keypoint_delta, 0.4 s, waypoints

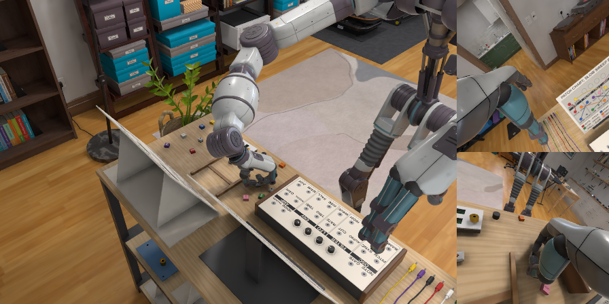R 93 928 889, 0 100 0, 99 0 16, 1, tips 24 42 134, 27 72 136, 9 54 93. L 263 452 370, 0 100 0, 86 0 52, 119, tips 22 14 152, 30 -130 154, 6 -130 154. Base. Camera 936, -1 66 75, 100 1 0

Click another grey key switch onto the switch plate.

R500499500504501501495501500t501505497i501496497m500499496 L500500500 B500500500
